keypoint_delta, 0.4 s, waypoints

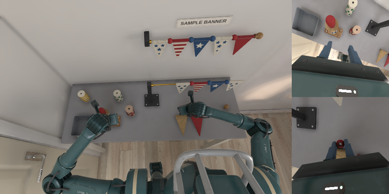R 173 927 349, -25 89 38, 93 11 35, 24. L -221 747 225, -7 94 35, 98 0 21, 52. Base. Camera 990, -5 91 42, 100 5 0

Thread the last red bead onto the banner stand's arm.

R598459495474482497427488476 L501500501499501499499501499 B499500500
